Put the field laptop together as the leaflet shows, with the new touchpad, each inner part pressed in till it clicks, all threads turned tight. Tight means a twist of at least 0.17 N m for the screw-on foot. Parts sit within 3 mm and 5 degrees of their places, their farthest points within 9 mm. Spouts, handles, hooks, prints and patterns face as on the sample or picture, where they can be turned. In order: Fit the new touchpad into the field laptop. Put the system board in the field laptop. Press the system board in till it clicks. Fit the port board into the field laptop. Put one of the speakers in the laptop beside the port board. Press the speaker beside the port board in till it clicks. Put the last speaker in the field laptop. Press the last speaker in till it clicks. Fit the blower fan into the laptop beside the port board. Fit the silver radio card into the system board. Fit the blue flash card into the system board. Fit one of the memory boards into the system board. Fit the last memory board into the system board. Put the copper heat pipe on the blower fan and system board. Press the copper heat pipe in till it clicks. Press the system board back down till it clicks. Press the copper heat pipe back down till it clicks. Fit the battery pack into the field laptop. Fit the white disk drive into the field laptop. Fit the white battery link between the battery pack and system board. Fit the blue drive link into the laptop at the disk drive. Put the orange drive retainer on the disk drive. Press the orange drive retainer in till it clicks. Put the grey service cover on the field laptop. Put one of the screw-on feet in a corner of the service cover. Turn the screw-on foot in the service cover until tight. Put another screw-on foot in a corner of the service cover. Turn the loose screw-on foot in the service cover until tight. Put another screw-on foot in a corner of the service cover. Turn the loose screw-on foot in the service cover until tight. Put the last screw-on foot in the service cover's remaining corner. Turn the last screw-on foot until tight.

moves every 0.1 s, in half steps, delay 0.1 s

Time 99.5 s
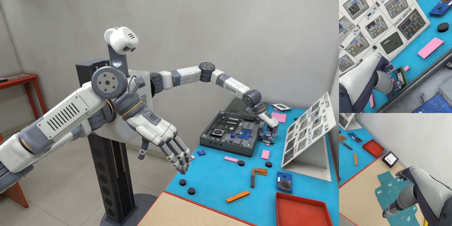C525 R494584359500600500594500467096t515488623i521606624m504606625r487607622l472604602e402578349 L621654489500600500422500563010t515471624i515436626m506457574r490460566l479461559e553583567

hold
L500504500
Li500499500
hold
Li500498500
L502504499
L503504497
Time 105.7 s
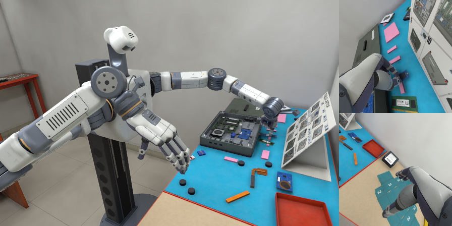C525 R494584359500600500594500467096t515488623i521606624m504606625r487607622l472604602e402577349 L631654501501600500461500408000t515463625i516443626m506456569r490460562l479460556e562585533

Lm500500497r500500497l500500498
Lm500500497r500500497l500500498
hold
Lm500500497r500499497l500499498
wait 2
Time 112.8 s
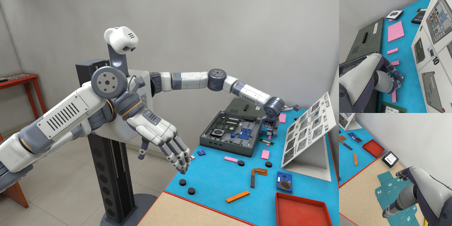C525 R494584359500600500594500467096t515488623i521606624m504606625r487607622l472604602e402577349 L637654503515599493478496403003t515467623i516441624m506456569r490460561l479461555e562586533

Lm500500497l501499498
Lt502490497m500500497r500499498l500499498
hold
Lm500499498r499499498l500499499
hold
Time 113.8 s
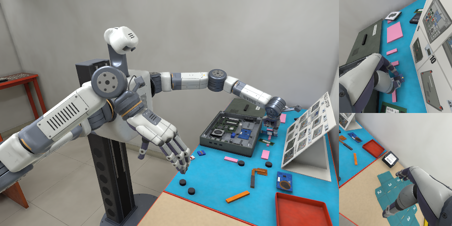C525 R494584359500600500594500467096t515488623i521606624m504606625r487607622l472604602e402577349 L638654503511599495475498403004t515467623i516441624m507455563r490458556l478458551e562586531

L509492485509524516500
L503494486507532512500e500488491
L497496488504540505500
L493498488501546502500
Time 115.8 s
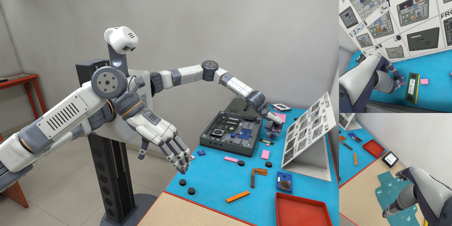C525 R494584359500600500594500467096t515488623i521606624m504606625r487607622l472604602e402577349 L630652494500600500402500518004t515467623i516441624m507454563r490457556l478458551e556579562

L490500498500534500500
L493502499500522500500
L497500499498512501500
Lt503489497i501505499
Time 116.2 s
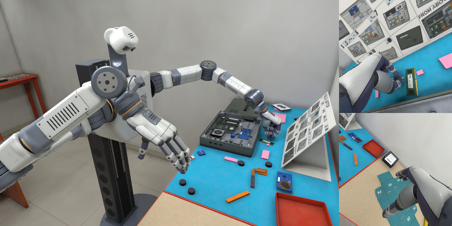C525 R494584359500600500594500467096t515488623i521606624m504606625r487607622l472604602e402577349 L628652493501600500407501538004t515467623i516441624m507454563r490457556l478458551e555580564

hold
hold
L503502501499498507500t502490497i501509498
L503504503497498514500
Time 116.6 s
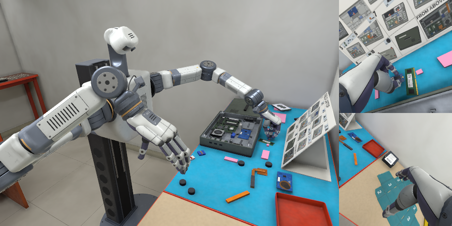C525 R494584359500600500594500467096t515488623i521606624m504606625r487607622l472604602e402577349 L628652493500600499408500539003t516466623i516440625m507455563r490457556l478458551e554580564

L505506502497498523500
L507506501495500528500
L510508502493500534500
L508508503493498534500
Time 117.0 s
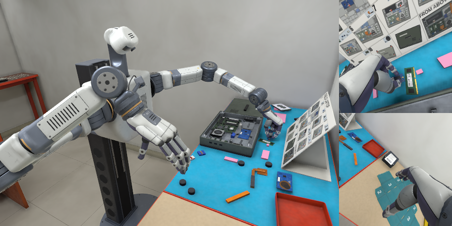C525 R494584359500600500594500467096t515488623i521606624m504606625r487607622l472604602e402577349 L629653494484599496409487538004t516466624i516440625m507455563r490457556l478458551e557582560

L508508503492498532500
L505508502495498528500
L503508501497500519500
L502506499499500507500
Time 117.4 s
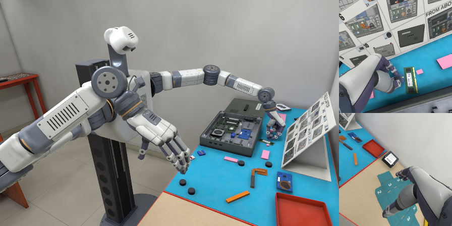C525 R494584359500600500594500467096t515488623i521606624m504606625r487607622l472604602e402577349 L629655494464593492413470538004t516466624i516440625m507455563r490457556l478458551e559586553

hold
Li500507497
Lt501491497i500507498
Li500506498
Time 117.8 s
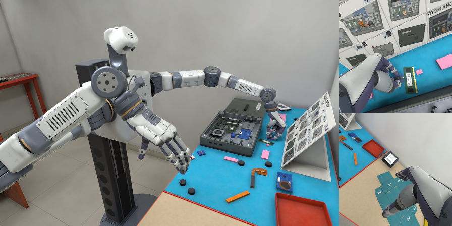C525 R494584359500600500594500467096t515488623i521606624m504606625r487607622l472604602e402577349 L629655494463593491413469538004t516466624i516441625m507455563r490457556l478458551e559586553

Lt502489497i501507498
Lt501495499i501504499
Lt501500500i500500499
Lt500502500i500498500
Lt500504500i499496500
Lt499511500i499489500m500500502r500501502l500501501
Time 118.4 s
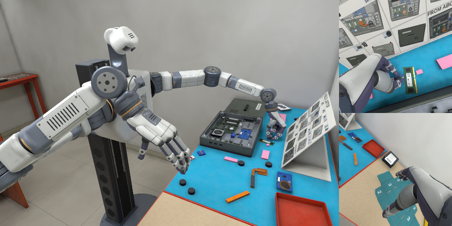C525 R494584359500600500594500467096t515488623i521606624m504606625r487607622l472604602e402577349 L629655494463593492413469538005t516467624i516440625m507455563r490457556l478458551e559586553

Lt499527500i499474500m500502507r500503503l501503503
Lt500529500i500462499m500501504r500502506l501502505
Lt500520500i500460498m500501507r500501504
Li501463496m500500506r500500503l500500502
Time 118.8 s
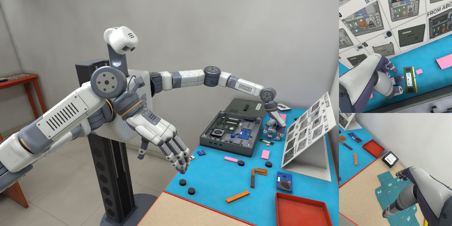C525 R493583359500600500594500467096t515488623i521606624m504606625r487607622l472604602e402577349 L629654494464593491413469538039t515494624i516423625m507456568r490460560l479461555e559585553

Li501467494r500500502l500500503
Li501471494r500500502
Li500475494r500500502l500500503
Lr500500502
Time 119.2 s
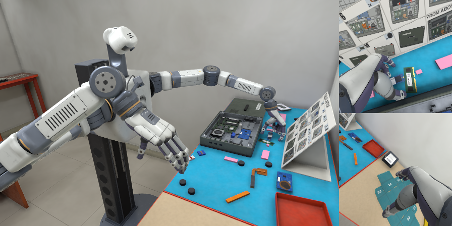C525 R493583359500600500594500467096t515488623i521606624m504606625r487607622l472604602e402577349 L629653494465593491412471538052t515498624i517406625m507456574r490460563l479461558e559585554

Li499480494r500500502
L502516499i498483495r500500502
L502508499i498485496
L503498501502498505500i498487496e504490494
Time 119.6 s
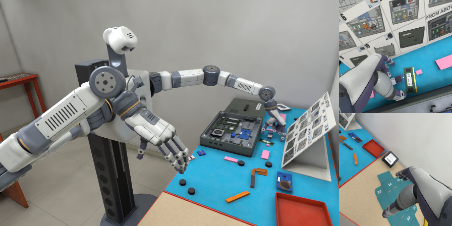C525 R493584359500600500594500467096t515488623i521606624m504606625r487607622l472604602e402577349 L629653494465593490412471539055t515498624i516401624m507456574r490460565l478461559e559585554

L503486503503494503500i499492498e501482497
L500478504504482500500i499500500e499476507
L496476506509468496500i500514504e495470513
L495482509510456493500i500517504e495464513
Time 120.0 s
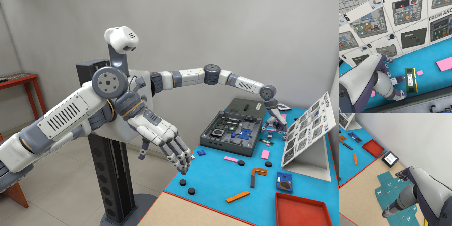C525 R494584359500600500594500467096t515488623i521606624m504606625r487607622l472604602e402577349 L629650495465593490410470531059t515498624i514391622m507456574r490460566l478461559e558581555

L497488508512452493500i501514503e495468509
L498490510512452493500i501507501e497472503
L498490510512452493500e498472496
L498490510512452493500e499474492
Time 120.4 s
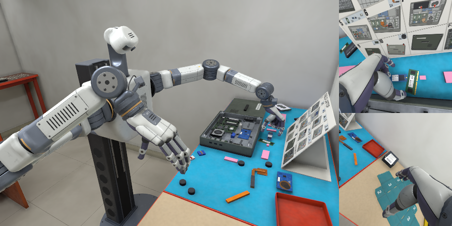C525 R494584359500600500594500467096t515488623i521606624m504606625r487607622l472604602e402577349 L629648496472595488404473503051t515498624i515407625m507456574r490460566l478461559e557576556

L495490509512450493500
L497490508512450493500
L497490508514450492500
L497490508514452492500
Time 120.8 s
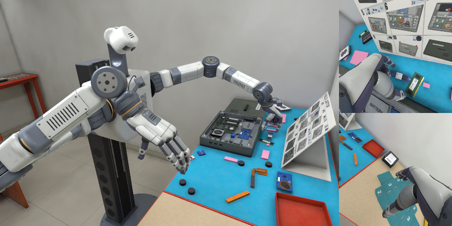C525 R494584359500600500594500467096t515488623i521606624m504606625r487607622l472604602e402577349 L629646498481598488407479470051t515498624i515408625m507456574r490460566l478461559e557572554

L497488508511452491500
L497490508511452491500
L498490510512450493500e509506466
L497490508512450493500e509506461
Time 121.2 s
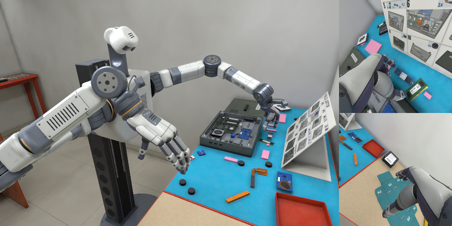C525 R494584359500600500594500467096t515488623i521606624m504606625r487607622l472604602e402577349 L628644500492599492423489437051t515498624i515408625m507456574r490460566l478461559e559570547

L497492508512452493500
L498490505512456493500
L498492505511466495500
L499496503507478497500
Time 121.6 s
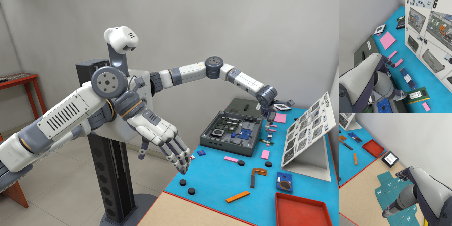C525 R494584359500600500594500467096t515488623i521606624m504606625r487607622l472604602e402577349 L628642502499600498446498416051t515498624i515408625m507456574r490460566l478461559e560571540

L499500503504490498500
hold
hold
hold
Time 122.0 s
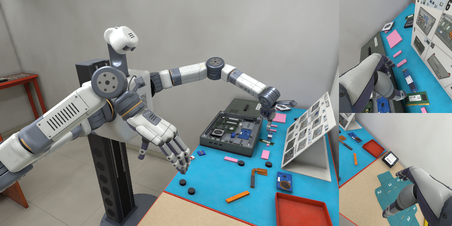C525 R494584359500600500594500467096t515488623i521606624m504606625r487607622l472604602e402577349 L628641502500600500452500413051t515498624i515408625m507456574r490460566l478461559e561571538

L505512498
L510528493498498501500
L518548490
L519556489500498500500
L514548492
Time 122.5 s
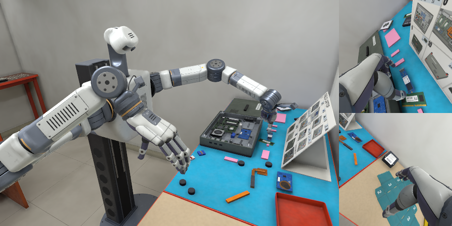C525 R494584359500600500594500467096t515488623i521606624m504606625r487607622l472604602e402577349 L630647501499600500452499412051t515498624i515408625m507456574r490460566l478461559e562576534

L507534497
L502520499
L500514500
hold
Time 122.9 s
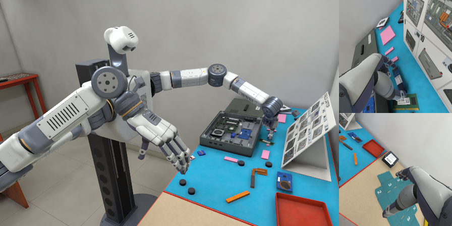C525 R494584359500600500594500467096t515488623i521606624m504606625r487607622l472604602e402577349 L632654500500600500453500412051t515498624i515408625m507456574r490460566l478461559e562580532

hold
Li500501500
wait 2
Lt501494500i500506500
hold
Lt500494500i500506500
Lt500494500i500507500
Lt500498500i500503500
Lt500493501i500507501r500500499
Lt501488500i501511500m500500497r500500497l501500498
Lt501486500i501514500
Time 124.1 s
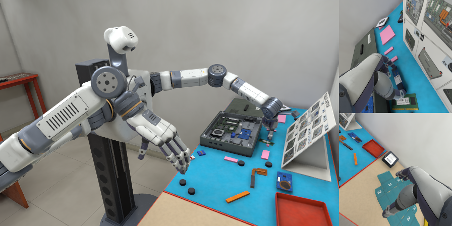C525 R494584359500600500594500467096t515488623i521606624m504606625r487607622l472604602e402577349 L632654500500600500453500412045t515494624i515412625m507456574r490460566l478461559e562580532

Lm500500497r500500497l501499497
Lm500500497r500500497
Lm500500497r500500497l501500498
Lm500500497r500500497l500500498
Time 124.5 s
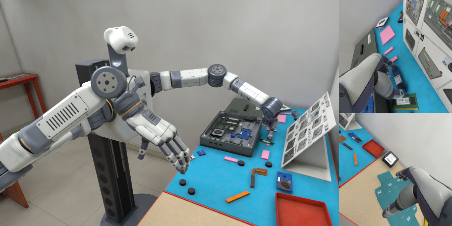C525 R494584359500600500594500467096t515488623i521606624m504606625r487607622l472604602e402577349 L632654500500600500453500412044t515494624i515413625m507456570r490460562l479460556e562580532

hold
Lm500500497r500500497l500500498
hold
Lm500500497r500499498l500499498
hold
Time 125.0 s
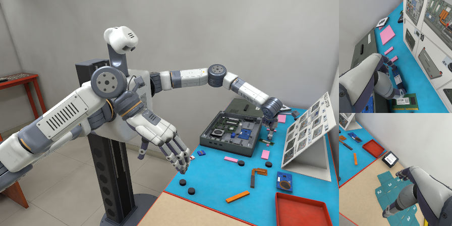C525 R494584359500600500594500467096t515488623i521606624m504606625r487607622l472604602e402577349 L632654500500600500453500412044t515494624i515413625m507456566r491460558l479460553e562580532

Lm500499498r499499499
hold
Lm500499499r499499499l500499499
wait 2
L501498502r500498499e498492501
L499486503e500484500
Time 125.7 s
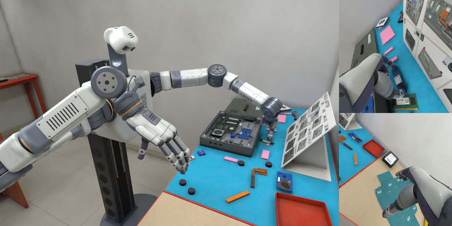C525 R494584359500600500594500467096t515488623i521606624m504606625r487607622l472604602e402577349 L632654500500600500453500412045t515494624i515413625m507455563r490458556l478458551e562580532

L493454505
L483422512
L456408534
L428412555
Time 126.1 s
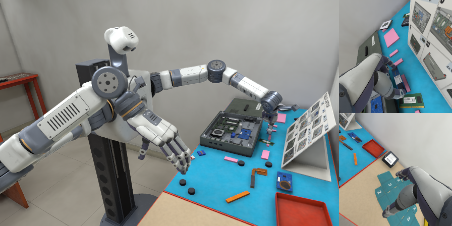C525 R494584358500600500594500467096t515488623i521606624m504606625r487607622l472604602e402577349 L628642503500600500452500412045t515494624i515413625m507455563r490457556l478458551e561571539

L407428571e465450624
L397444578e455460627
L392464582e450482625
L386478585499502503500e443500623
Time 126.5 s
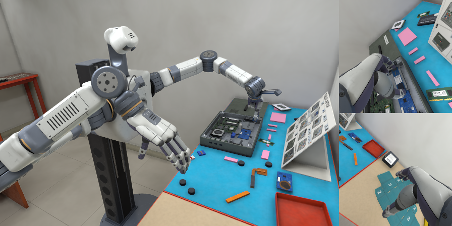C525 R494584359500600500594500467096t515488623i521606624m504606625r487607622l472604602e402577349 L612631515501600500452500412045t515494624i515413625m507455563r490457556l478458551e555565557

L385494587e437520621
L385510587e431534617
L389530586e430552605
L397546578
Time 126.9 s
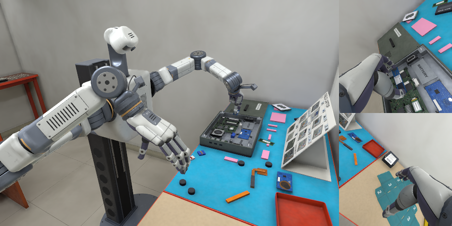C525 R494584359500600500594500467096t515488623i521606624m504606625r487607622l472604602e402577349 L588631533500600499451499413045t515494624i515413625m507455563r490457556l478458551e540570585

L421556559501500502500
L447554538
L476536519
L492516506
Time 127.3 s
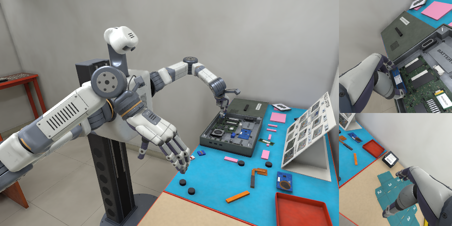C525 R494584359500600500594500467096t515488623i521606624m504606625r487607622l472604602e402577349 L576640542500600499451499413045t515494624i515413625m507455563r490457556l478458551e531578595

L500502500
hold
hold
L498510501
L497522499502500499500
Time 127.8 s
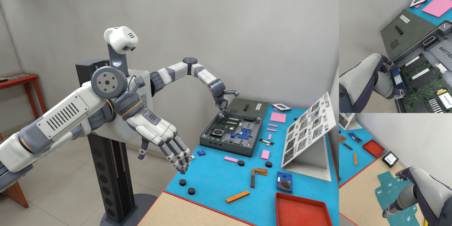C525 R494584359500600500594500467096t515488623i521606624m504606625r487607622l472604602e402577349 L576641542500600499451499413045t515494624i515413625m507455563r490457556l478458551e531578595

L497532499e507514497
L500534500
L501528502
L500518500
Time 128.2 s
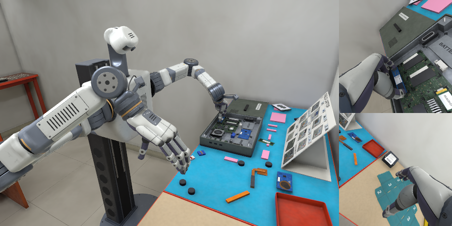C525 R494584359500600500594500467096t515488623i521606624m504606625r487607622l472604602e402577349 L575647542500600500451500413045t515494624i515413625m507455563r490457556l478458551e532580594

hold
L500504500
hold
hold
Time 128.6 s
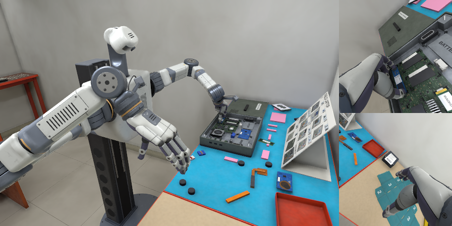C525 R494584359500600500594500467096t515488623i521606624m504606625r487607622l472604602e402577349 L575648542500600500451500413044t515493624i515413625m507455563r490457556l478458551e532581594

L500494500t501489500i501511500m500500501r500500501
L500482500t500495500i500505500m500501505r500501502l500500502
L500454500t500502500i500498500m500501508r500501505l501503505
L499428498t500509500i500492500m500500506r500502505l501503507
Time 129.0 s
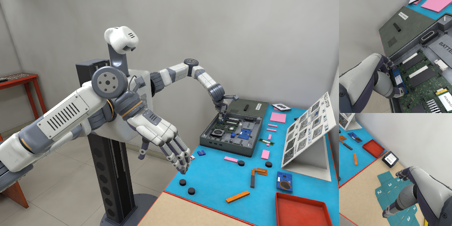C525 R494584359500600500594500467096t515488623i521606624m504606625r487607622l472604602e402577349 L576646542500600500451500413037t515489625i515418625m507456566r490457557l478458552e532581594

L499408498m499500506r500501504
L500402500i500496500m500501504l500500504
L500416500r500500502l500500502
L500436500r500500502e497476499
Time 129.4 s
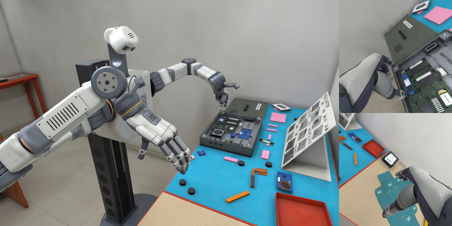C525 R494584359500600500594500467096t515488623i521606624m504606625r487607622l472604602e402577349 L575629542500600500451500413051t515498625i515409625m506456573r490459562l478461559e530579595

L500460500m500500501r500500502e497470499
Lr500500502
L500496500
Lr500501501
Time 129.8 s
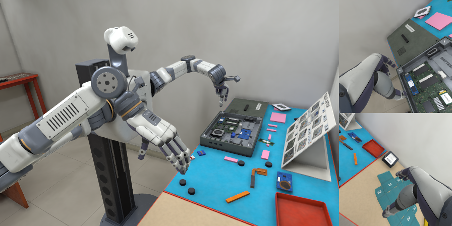C525 R494584359500600500594500467096t515488623i521606624m504606625r487607622l472604602e402577349 L575622542500600500451500413051t515498625i515408625m507457574r490459565l478461559e530575595

Lr500501501
hold
Ri499500500m500491500r500498500
Ri497500500m500470494r500475500l501490505
Ri495500500m501447474r501445484l504460505
Ri495500500m502449453r502440459l507438484
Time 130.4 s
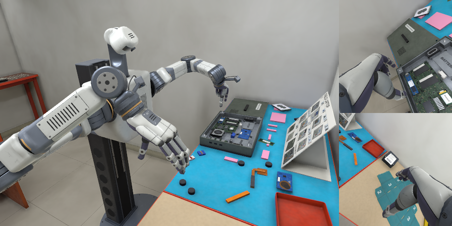C525 R494584359500600500594500467093t515488623i519606624m504586623r487591622l472599605e402577349 L575622542500600500451500413051t515498625i515408625m506457575r490460566l478461559e530575595

Rm502469457r502461446l506448457
Rr502486465l503475456
Rm501499492l500497472
Rr500500498l500500493
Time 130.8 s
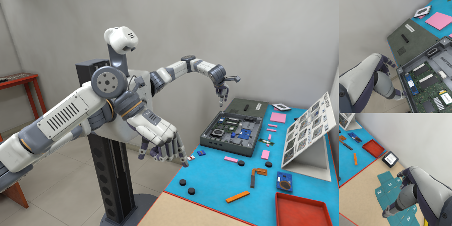C525 R494584359500600500594500467072t515488623i515605624m506543576r490539571l479538566e402577349 L575622542500600500451500413051t515498625i515408625m506457575r490460566l478461559e530575595

Rm500500499r500501495l500500496
hold
Rr500500498
Rr500500499
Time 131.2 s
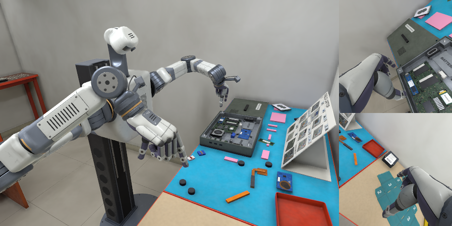C525 R494584359500600500594500467072t515488623i515605624m506544574r490540566l478539560e402577349 L575622542500600500451500413051t515498625i515408625m506457575r490460566l478461559e530575595

hold
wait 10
L500482489500518500500
L500464476500536500500
L502444460500560500500
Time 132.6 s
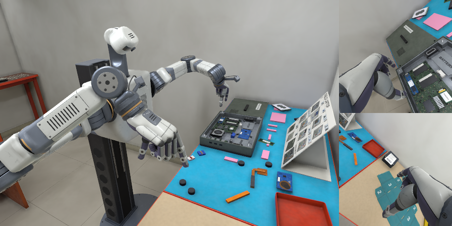C525 R494584359500600500594500467072t515488623i515605624m506544574r490540566l478539560e402577349 L576618540500600500442500418051t515498625i515408625m506457575r490460566l478461559e530575596

L500434450500574500500
L501428443498584501500
L500430441498586501500
L502432440498588501500
